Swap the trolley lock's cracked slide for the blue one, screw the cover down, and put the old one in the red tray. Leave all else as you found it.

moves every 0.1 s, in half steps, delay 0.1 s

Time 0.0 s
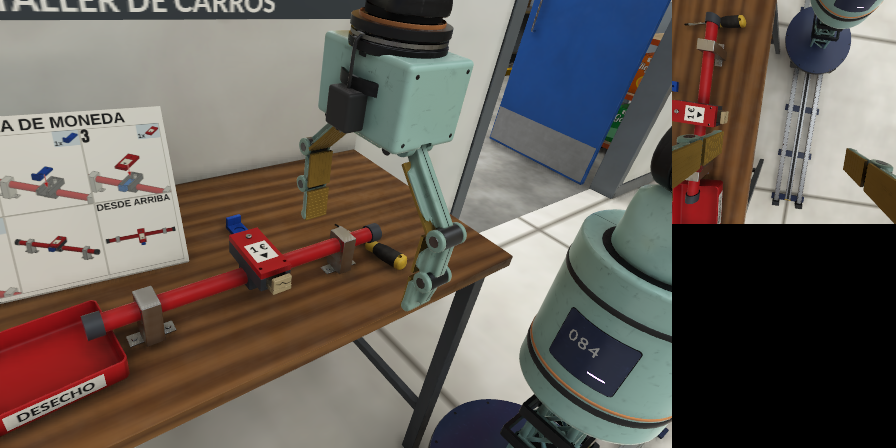C534 R516581354500600500560500420176e589407378

hold
B495500500
B483500500
B467501500
B455501499
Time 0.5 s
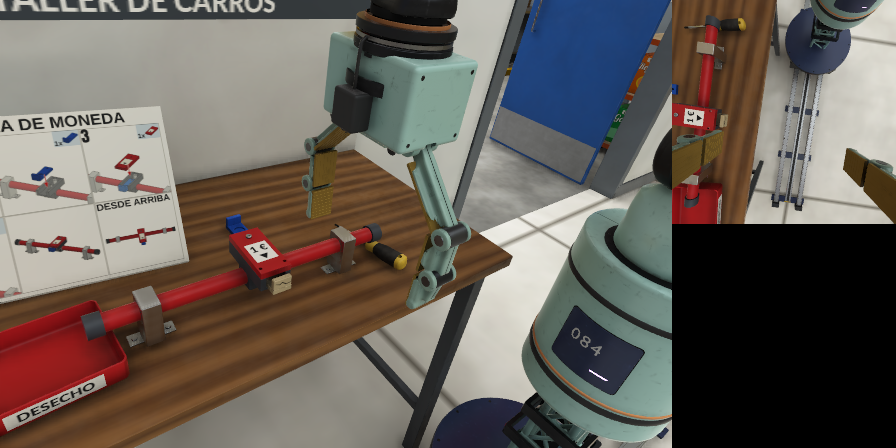C534 R519581357501600500560500420176e591407380

B451500499
B455500499
B467501500
B483501500
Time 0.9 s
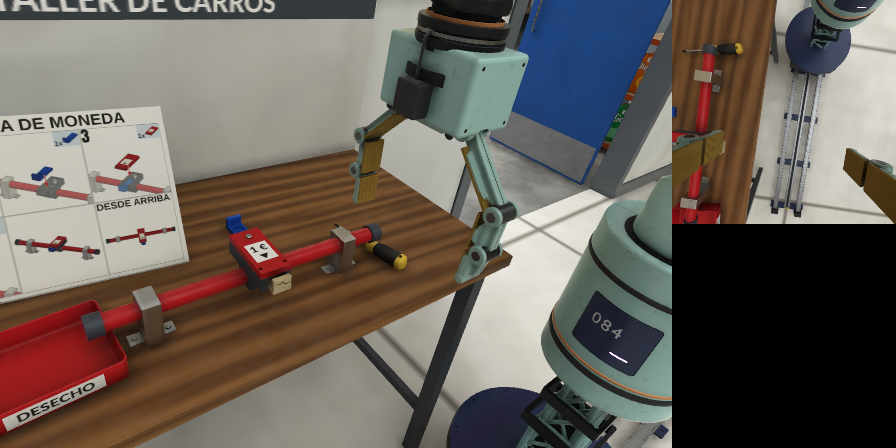C534 R535581368500600500560500420176e606407391

hold
hold
hold
hold
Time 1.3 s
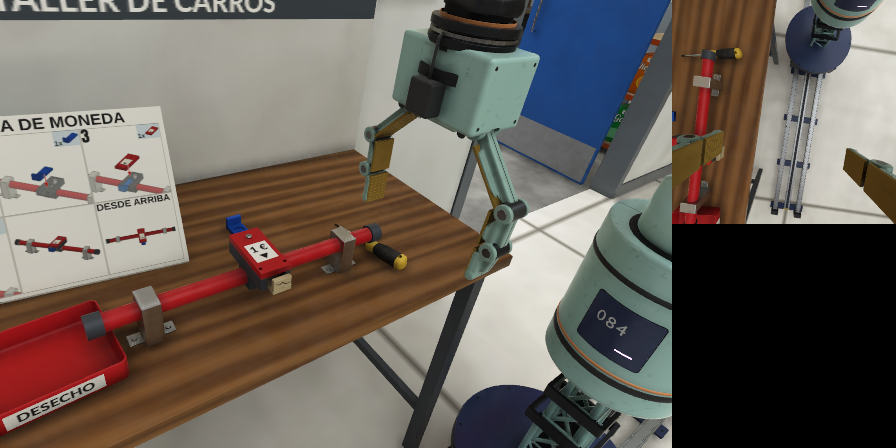C534 R536581369500600500559500420176e610407394

hold
hold
R500494500
R500482500e500482500
R500466500e499466499
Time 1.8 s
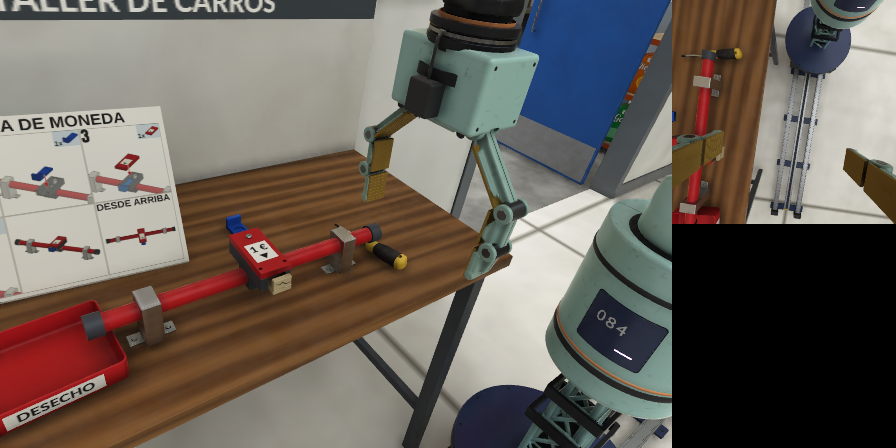C534 R536581369500600500559500420176e610407393

R500454500e500454500
R500446500e507452502
R500448500e506454503
R500456500e501456501
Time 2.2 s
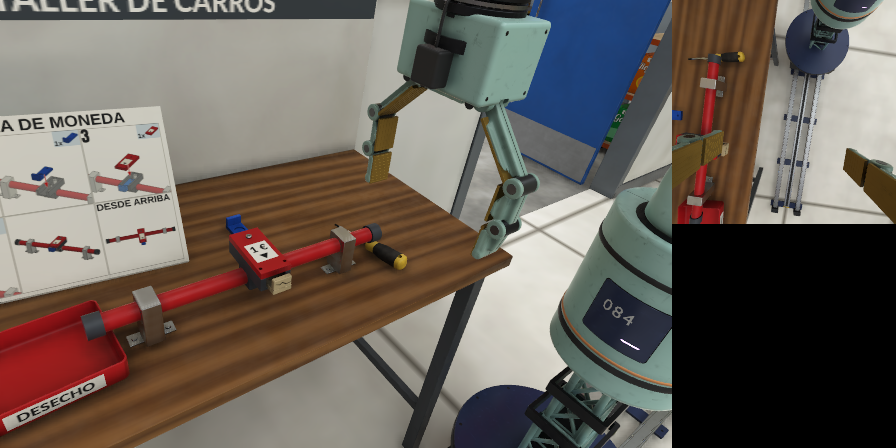C534 R536572369500600500559500420176e611399394

R500462500e497458500
R500456500e500456500
R500456500e500456500
R500458500e500458500
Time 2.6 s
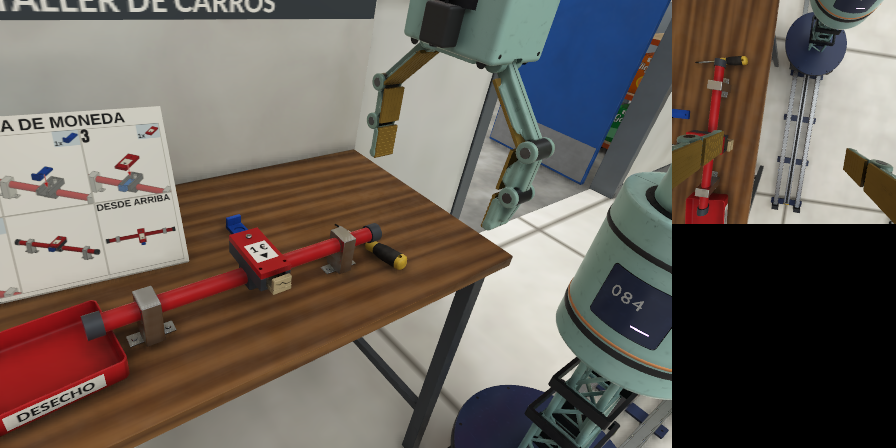C534 R536562369500600500559500420176e611390394

R500460500e499458499
R500458500e499458499
R500462500e496458498
R500472500e489462497
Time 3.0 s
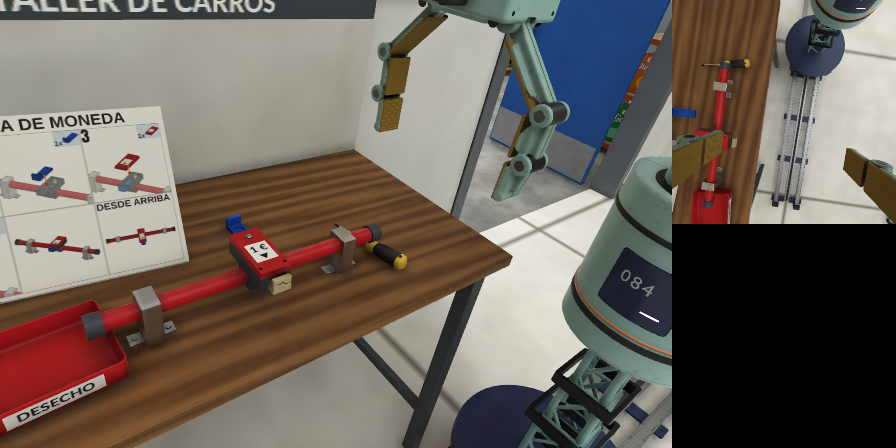C534 R536553369500600500559500420176e611381394

R500486500e492478497
hold
hold
hold
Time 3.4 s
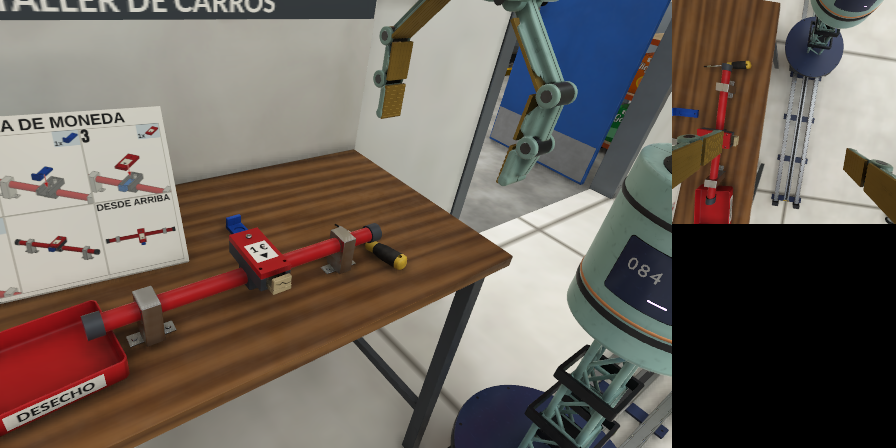C534 R536550369500600500559500420176e609376393

hold
R511524509510492496460
R522552520523482492460
R527578532539474488460
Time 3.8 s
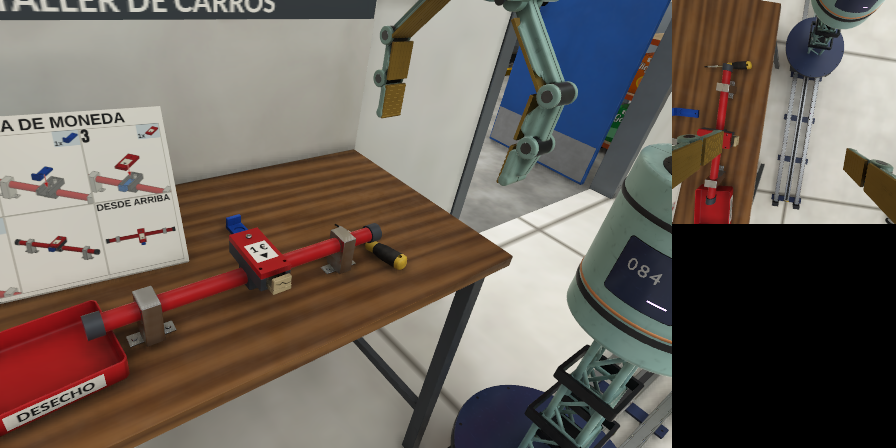C534 R537551370501600502561501421176e609377392

R527586546548468487500
R524586557553464489460
R518578563556464489460
R518568566555466492460
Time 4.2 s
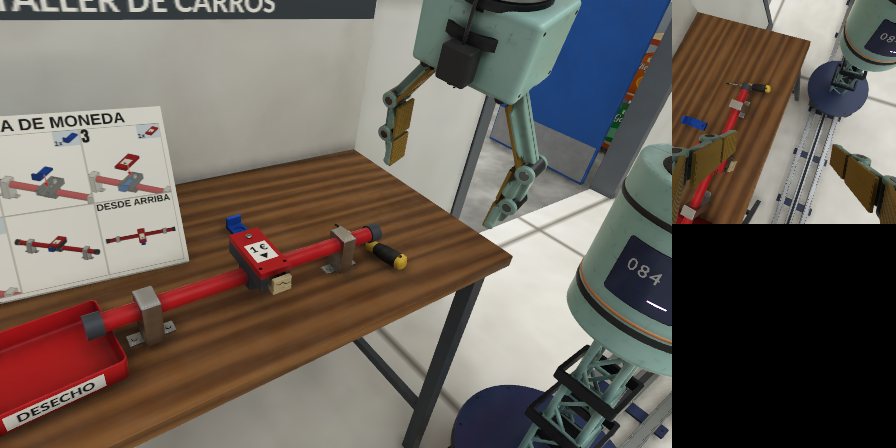C534 R542568379506595531577515438138e594387378

R515562563555468492460
R517558556551468493460
R518556549548470493460
R524556540545470496472
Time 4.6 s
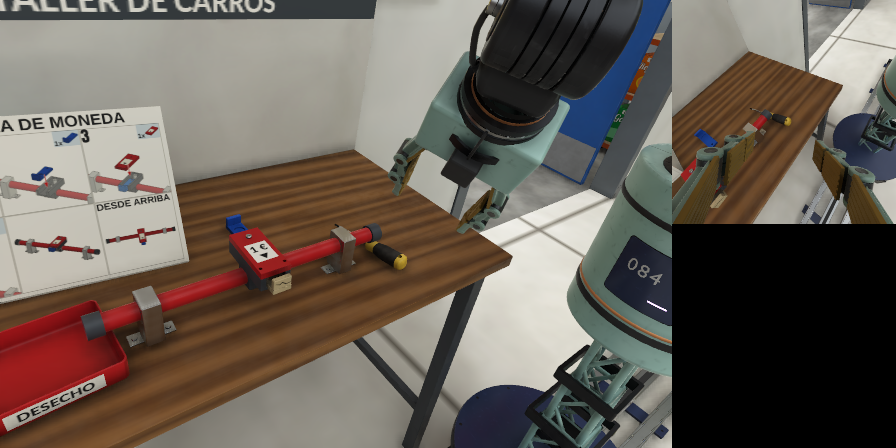C534 R546581392502578562590526464089e578404359

R524556532541470497500
R527556529535470497500
R526556528533472497500
R527554526530472497500
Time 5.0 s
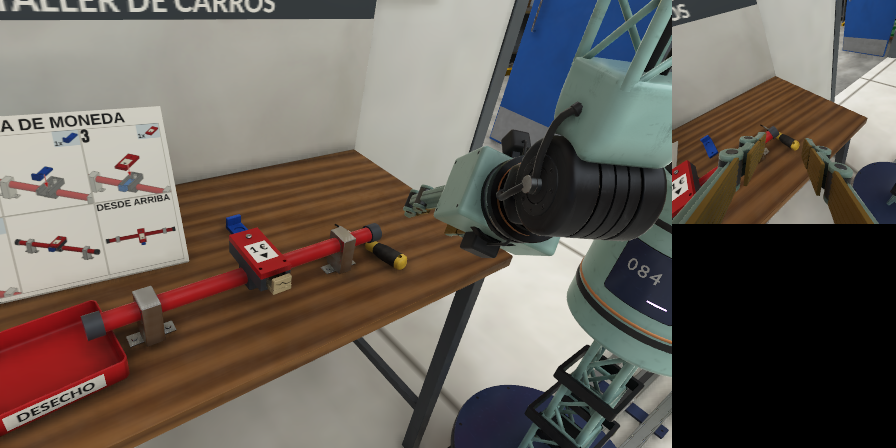C534 R551593399490558581595529491061e568426337

R527550526528474495500
R527548526526474495500
R522548529524474497500
R519546532521474496500
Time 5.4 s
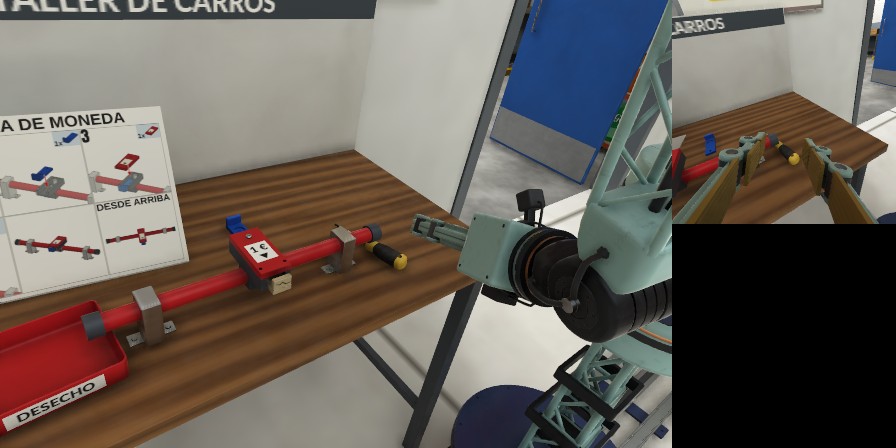C534 R556603405476542588596526514061e562451318

R516544534521474496500
R514542536521476496500
R506542538521476496500
R496540545520474495500
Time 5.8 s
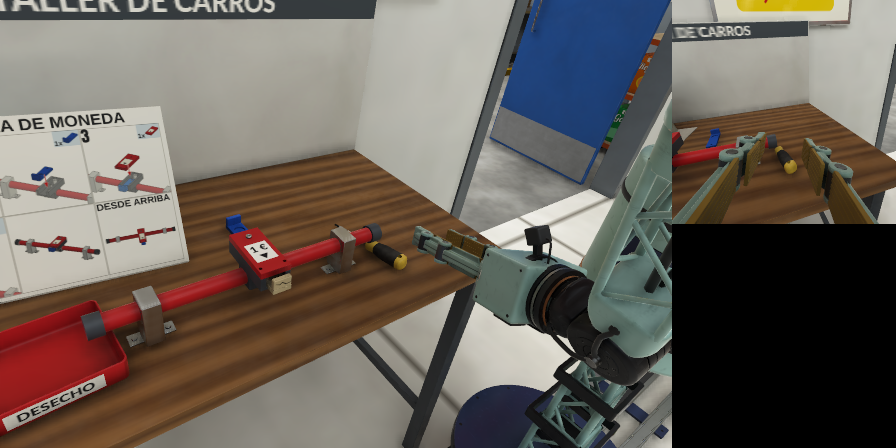C534 R559612412461528587592520535061e559480305

R490540551520474495500
R489542549519474496500
R480544552519474496500
R471548557517474498500
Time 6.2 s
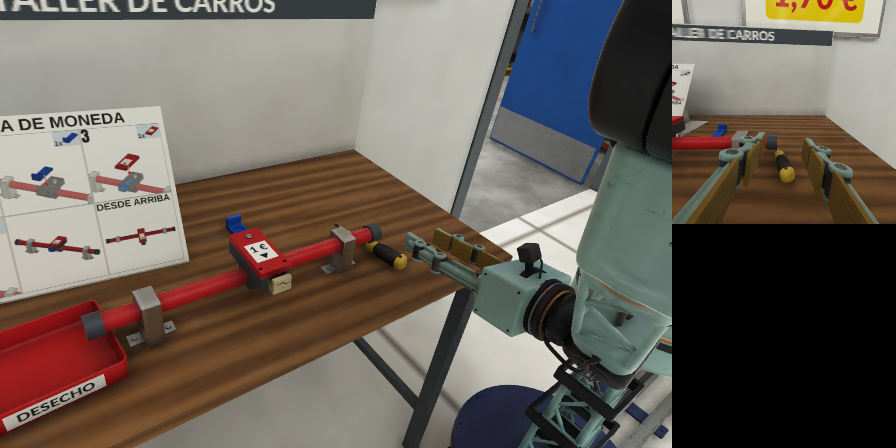C534 R558621421447518583585511552061e551510304

R467550558517474498500
R473548553514474498500
R479542545510476499500
R486530529506482500500
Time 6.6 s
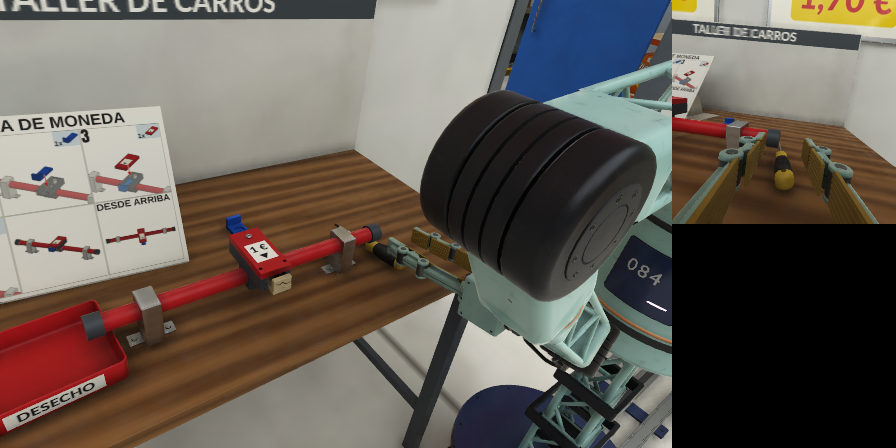C534 R552631433434510575575502566061e538539321

hold
hold
hold
R497516506
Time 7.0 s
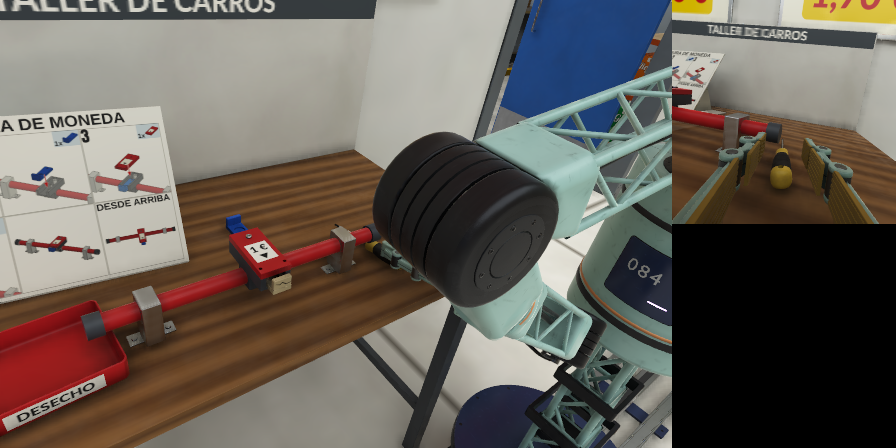C534 R550634436429508570570500571061e533550331

R494530508
R491536511
R488532511
R487528512
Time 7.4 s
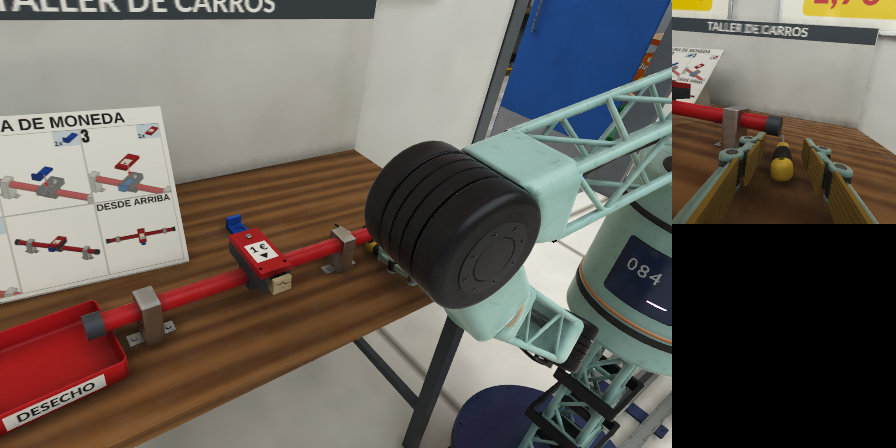C534 R549639438429508570570500571061e532555335

R487520512
R491510508
hold
hold
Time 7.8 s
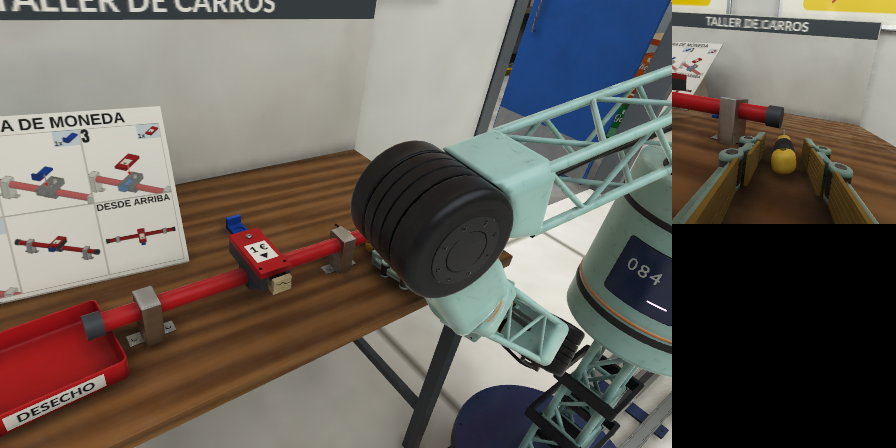C534 R547644440429508570570500571061e529557341

hold
R500500500500498500460
R500500500500498500460
R500500500500500500460
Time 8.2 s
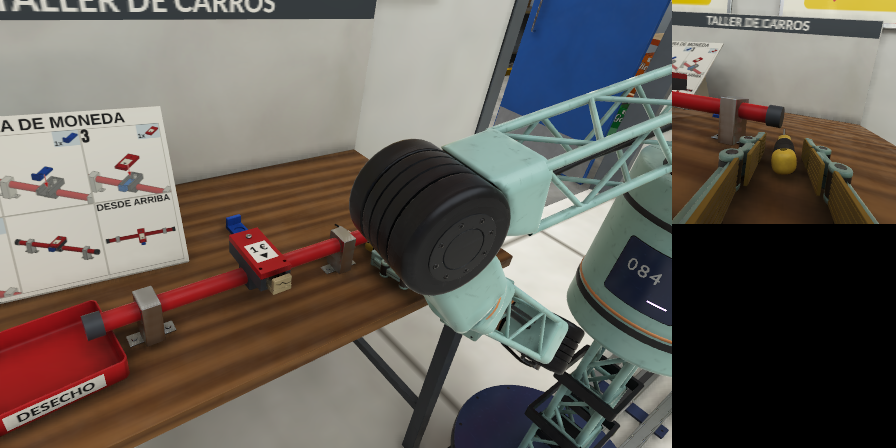C534 R547643440429508570570500572060e529557342

R500500500500500500460
R500500500500500500464
hold
R503498500
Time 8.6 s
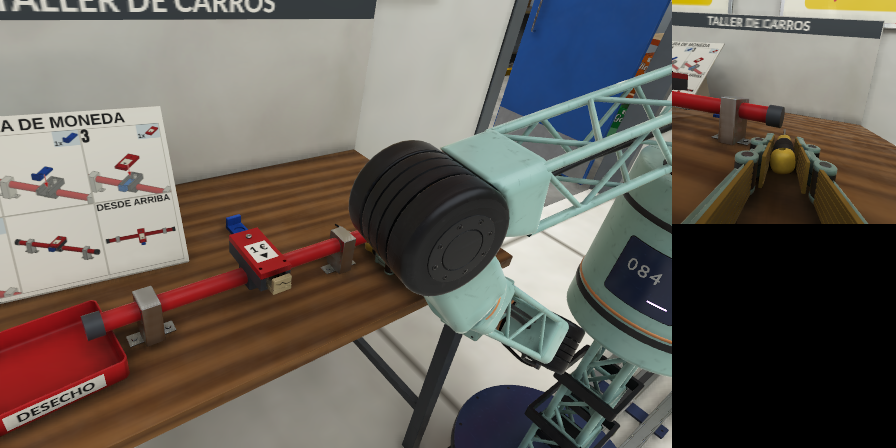C534 R547643440428508569570500572032e529558342

R515490505
R529478511
R538468517498506507500
R542460524498514516500
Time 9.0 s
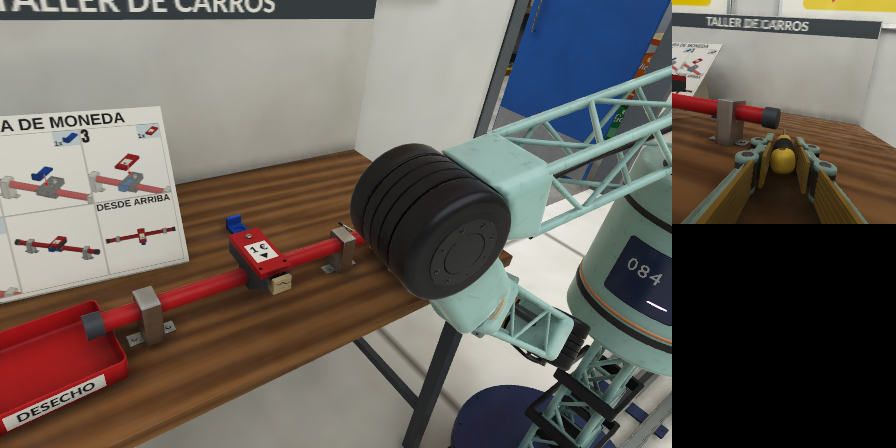C534 R550641441428509569569500572032e529558341

R550446533498526532500
R558432539494536547500
R563426534491540558500
R560428526491542563500
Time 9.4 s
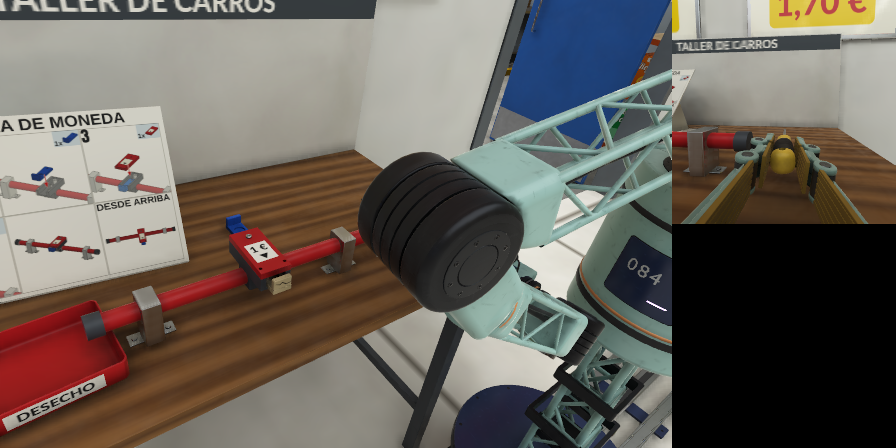C534 R560631447437500578577518562032e531558337

R549436511492540568500
R537446501492538568500
R520456492492534568500
R506464486492532568500
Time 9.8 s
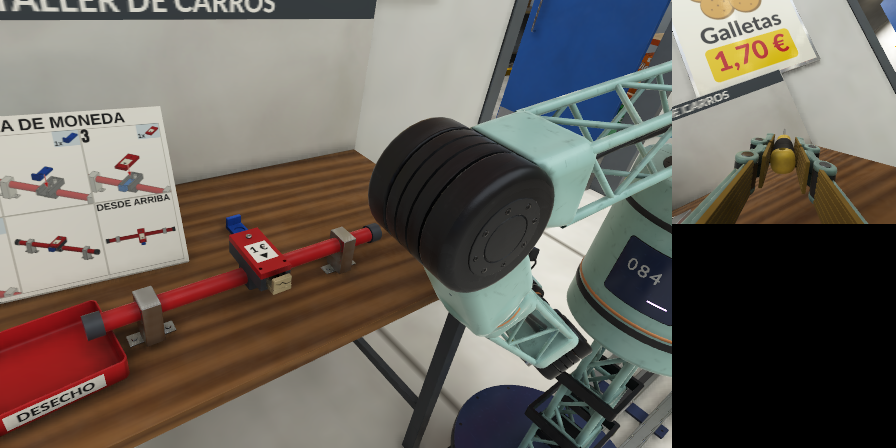C534 R570617450463483591573556540032e531545333

R491468478492532568500
R478472474494532566500
R465470472494532566500
R456468473492532565500
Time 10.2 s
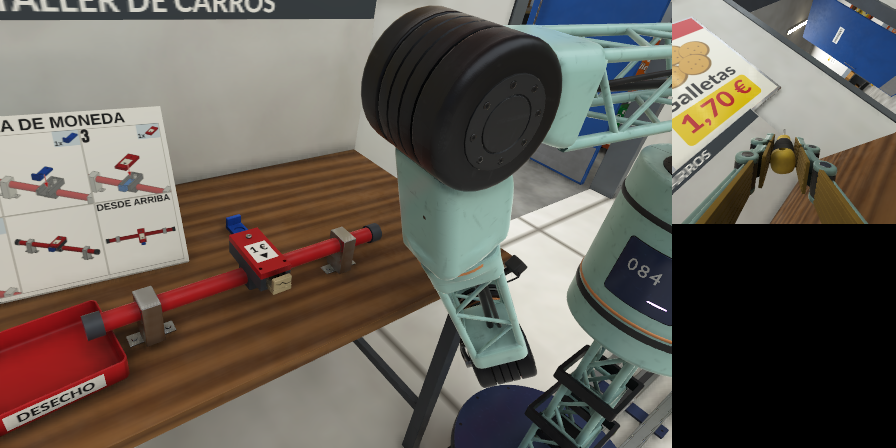C534 R569610446494478597545586522032e526523340

R447462476491534563500
R443458477492536562500
R437452480492538562500
R437448482492538562500
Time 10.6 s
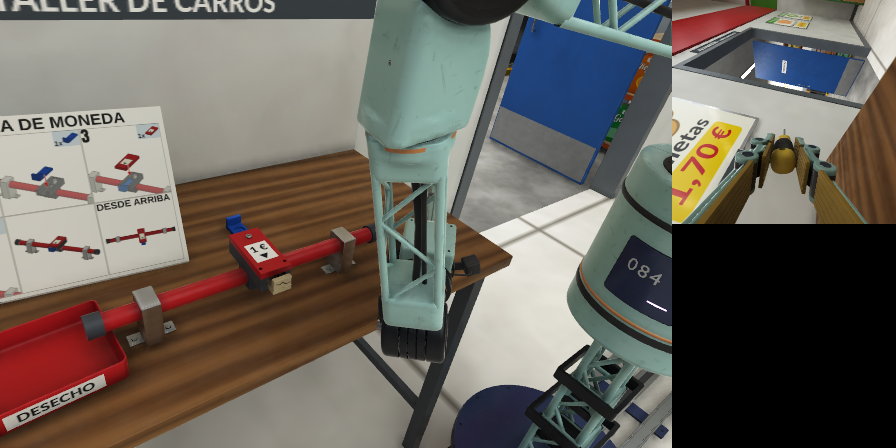C534 R559603441527489596506599509032e523495355

R438444487491538561500
R438442487491538558500
R440440488490540556500
R441442490490540556500
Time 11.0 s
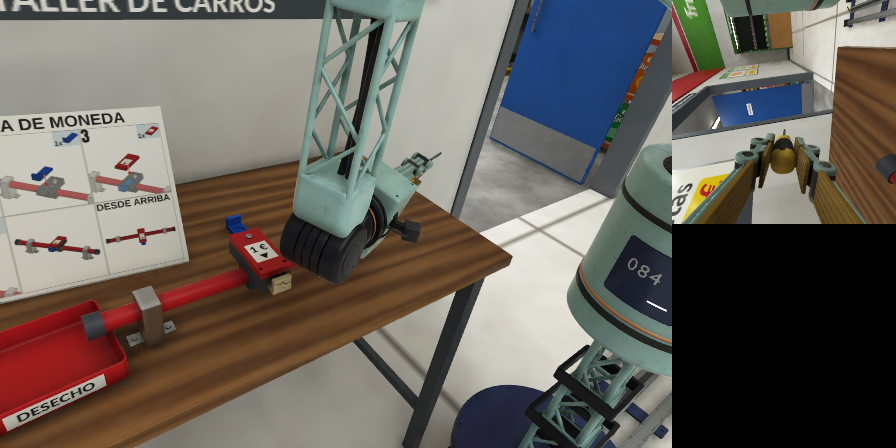C534 R546592437552513584466594507032e526465373

R442446488490542559500
R445448486490542559500
R443452483488542558500
R440456480488544558500
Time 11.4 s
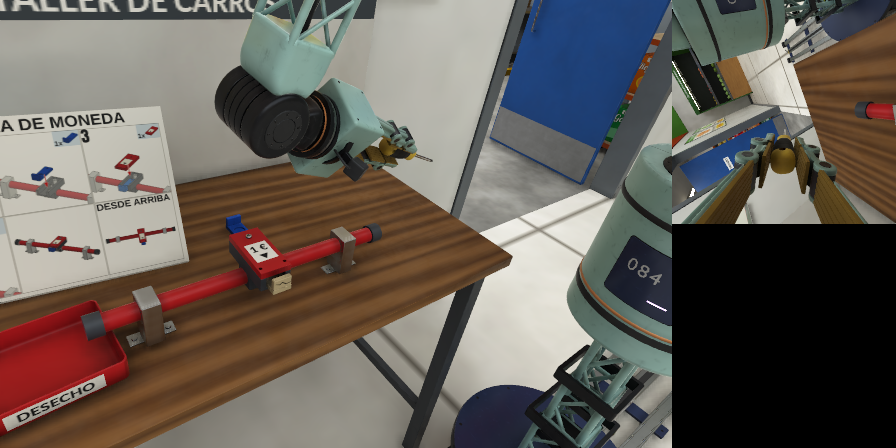C534 R535581435563543565434574516032e535440389

R436464475488546558500
R432468471488546558500
R426476468488548558500
R419480464488548558500
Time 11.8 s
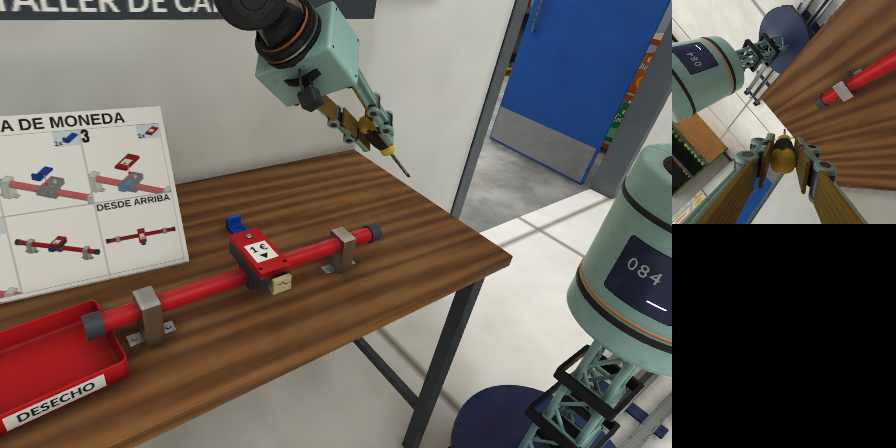C534 R522573430557570542418545535032e547421401

R412488462488550555500
R405492457488552555500
R395498456487554553500
R388500457487554553500
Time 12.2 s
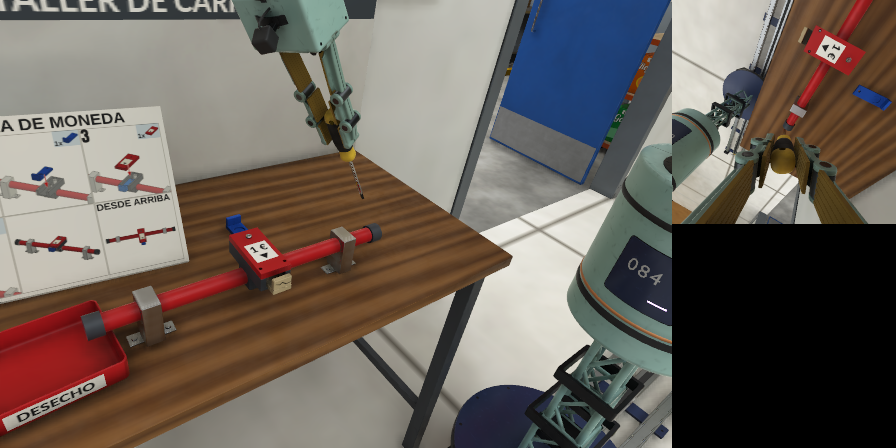C534 R506571422538590521424518562032e556410408

R385504460487554551500
R389504464486552546500
R409502473488540536500
R433500484491528528500
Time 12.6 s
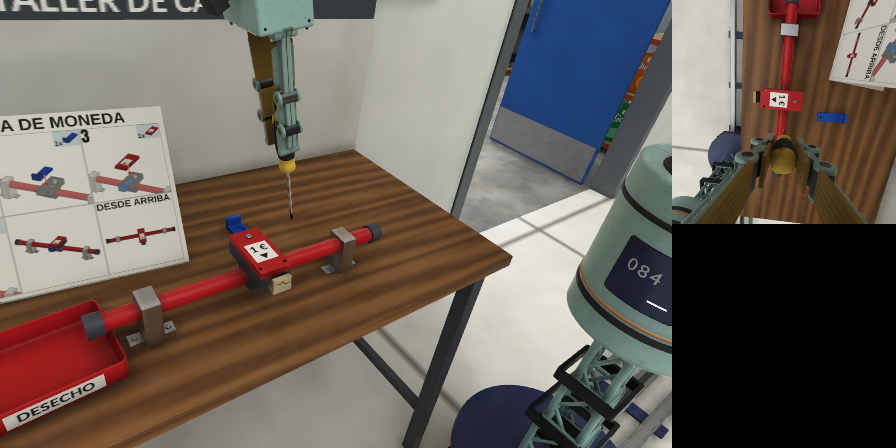C534 R484572414513599505449502586032e559407411

R462500492495516518500
hold
hold
hold
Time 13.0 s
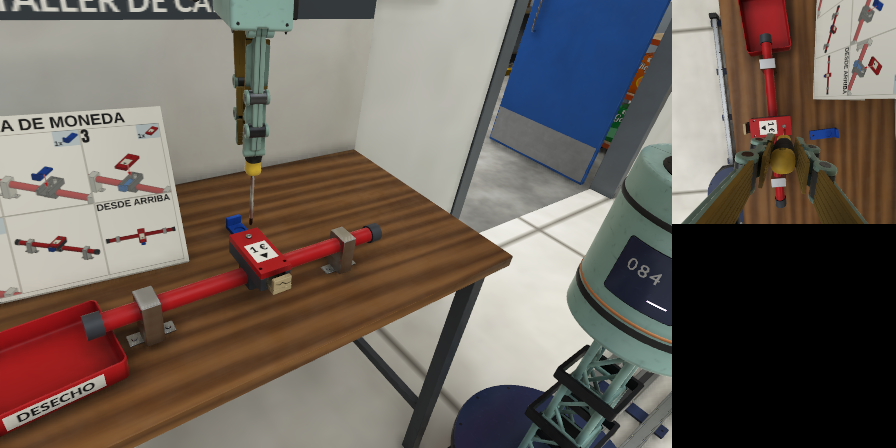C534 R475572412500600500461500592032e560406413

hold
hold
R497500497
hold
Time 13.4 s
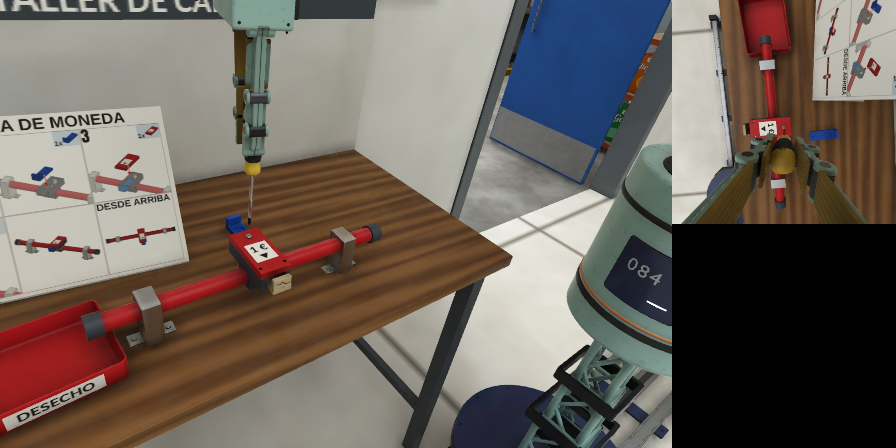C534 R475572412500600500461500592032e561406413

hold
hold
hold
R501516499
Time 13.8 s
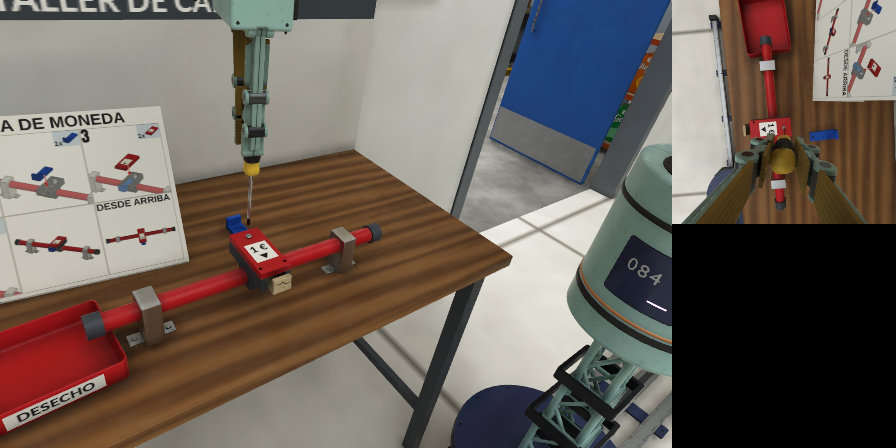C534 R474572412500600500461500592032e560406412

R501530499
R501528499
hold
hold
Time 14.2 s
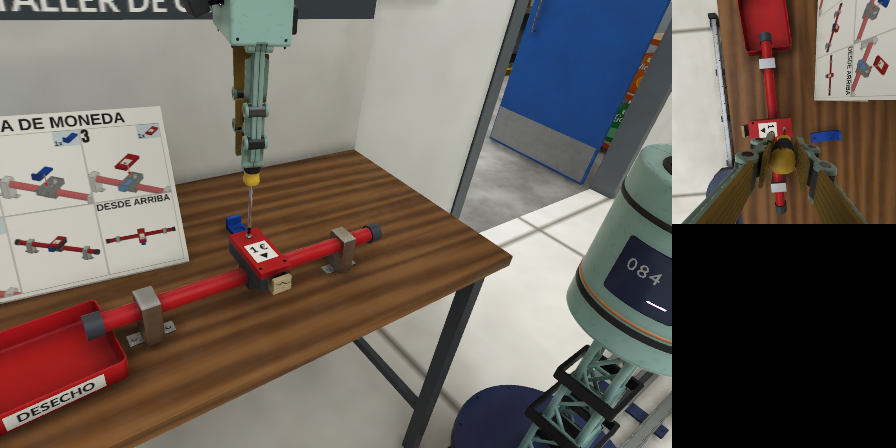C534 R475576412500600500461500592032e558408412

hold
hold
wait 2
R501500501
hold
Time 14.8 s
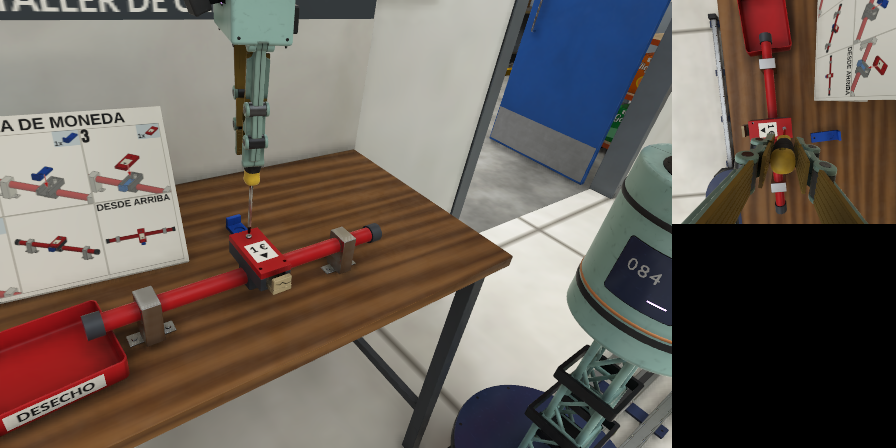C534 R475576412500600500461500592032e558408412

hold
hold
R499502499
R499506499
R499512499
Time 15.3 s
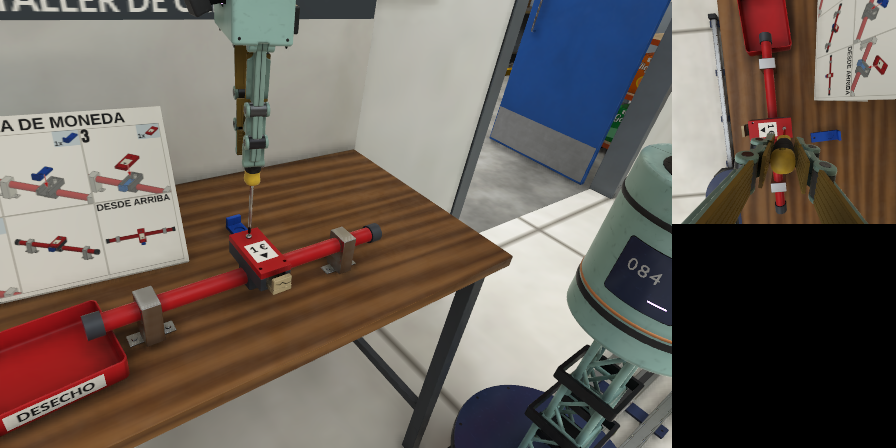C534 R475576412500600500461500592032e558408412

R500516500500494500500
R501512499500466500500
R503510500500434500500
R503512500500416500500
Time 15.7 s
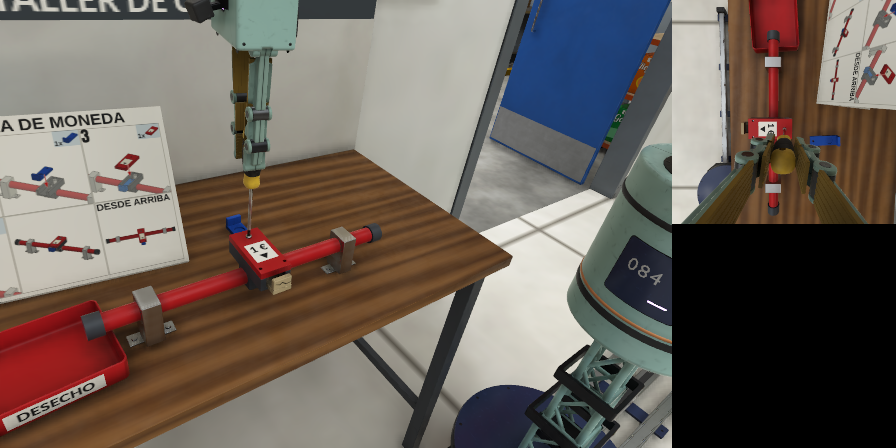C534 R475578411500600500447500585032e558409412

R503512500499414499500
R503510500499416499500
R503510500500416500500
R506510500500416500500
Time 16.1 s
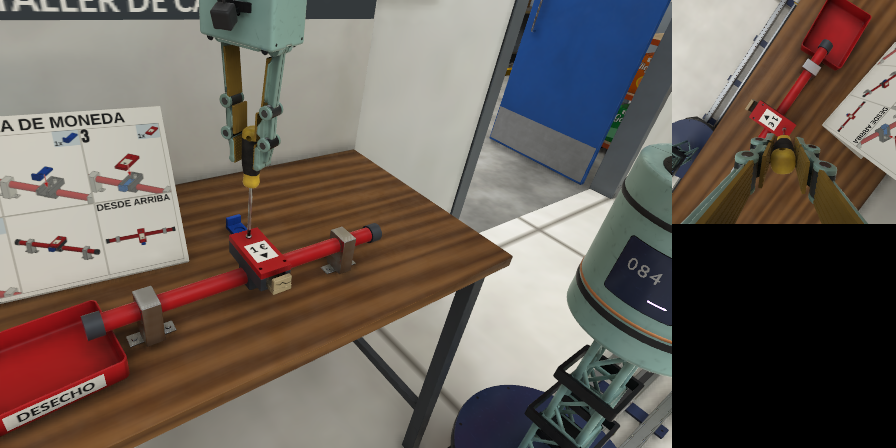C534 R475578412500600500408500540032e558409413

R504512502500416500500
R503512503501416499500
R503512503501416499500
R501512501501416499500
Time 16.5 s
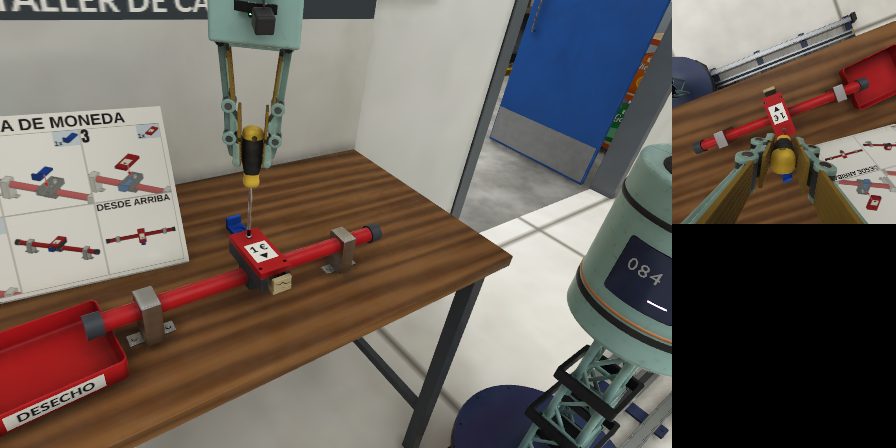C534 R476578412499600500402499481032e558408413

R503512503501416499500
R503510503501416499500
R501512504501416499500
R500512503501416499500
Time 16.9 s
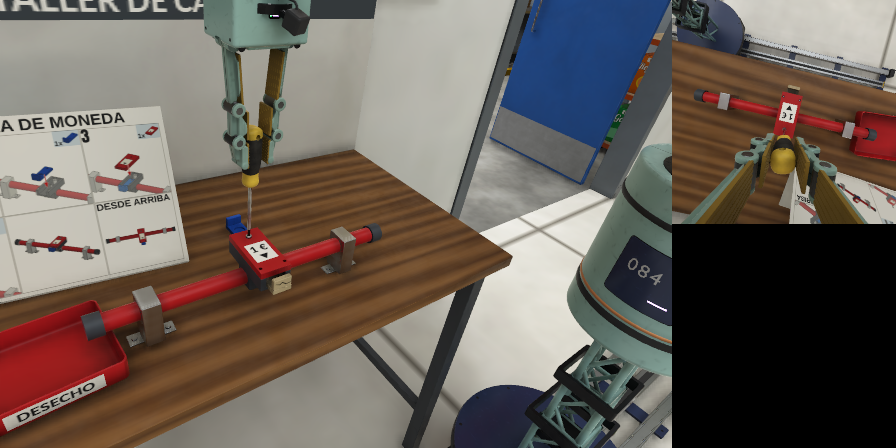C534 R476578412499600499429499429032e558408413

R500510503501414499500
R500510503501416499500
R500512503501416499500
R497512503501416499500
